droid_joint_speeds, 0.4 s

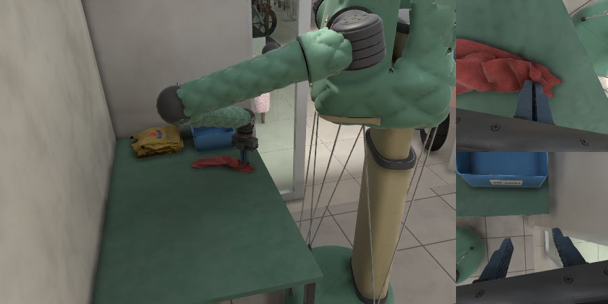R joints -35 33 30 142 38 -91 -21, 398 -511 223, 38 -7 -92, 44 -87 24, 60. L joints 76 8 -125 113 56 -64 -2, 439 -123 43, 5 -2 -100, -87 50 -6, 3. Torso joints 872. Base. Camera 303 1301 923, 12 -86 -50, -99 -10 -7

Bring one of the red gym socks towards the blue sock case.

[0.00, 0.00, 0.00, 0.00, 0.00, -0.01, 0.00, 0.45, 0.00, -0.03, -0.02, -0.07, 0.16, 0.04, -0.10, 1.00, -0.003, 0.000, 0.000, 0.000]
